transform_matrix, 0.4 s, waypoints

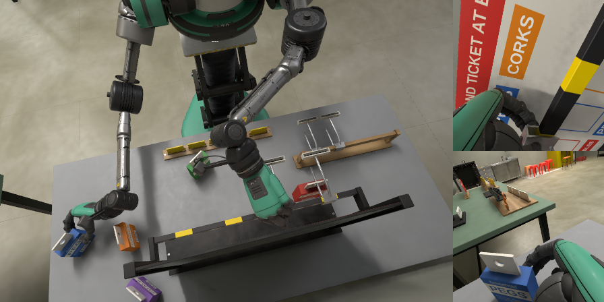R 625 -569 806, 54 -53 -65, -70 -72 1, 44, tips 15 16 125, 23 76 126, 6 76 126, -10 41 66, -22 39 60. L 719 6 1019, 21 55 -81, -98 8 -20, 14, tips 14 -27 124, 24 -56 125, 6 -57 126, -10 -43 56, -22 -41 51. Base. Camera 792 -119 1605, -38 6 -92, 22 98 -3
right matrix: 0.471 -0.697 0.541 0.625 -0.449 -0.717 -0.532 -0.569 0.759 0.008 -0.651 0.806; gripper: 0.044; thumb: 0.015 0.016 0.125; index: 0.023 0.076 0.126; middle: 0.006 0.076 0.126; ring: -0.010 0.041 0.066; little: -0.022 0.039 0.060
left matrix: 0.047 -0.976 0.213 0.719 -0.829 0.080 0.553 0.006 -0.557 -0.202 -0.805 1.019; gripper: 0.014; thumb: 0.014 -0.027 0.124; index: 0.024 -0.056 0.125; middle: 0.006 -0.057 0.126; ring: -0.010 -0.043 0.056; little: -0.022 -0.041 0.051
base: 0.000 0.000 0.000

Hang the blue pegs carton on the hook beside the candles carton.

right matrix: 0.471 -0.695 0.544 0.632 -0.448 -0.719 -0.531 -0.574 0.760 0.006 -0.650 0.800; gripper: 0.030; thumb: 0.015 0.024 0.125; index: 0.023 0.066 0.126; middle: 0.006 0.068 0.126; little: -0.021 0.039 0.060
left matrix: 0.046 -0.976 0.213 0.720 -0.829 0.082 0.553 0.005 -0.557 -0.202 -0.805 1.002; gripper: 0.000; thumb: 0.015 -0.046 0.119; index: 0.022 -0.048 0.122; middle: 0.006 -0.052 0.123; ring: -0.010 -0.042 0.056; little: -0.021 -0.041 0.051
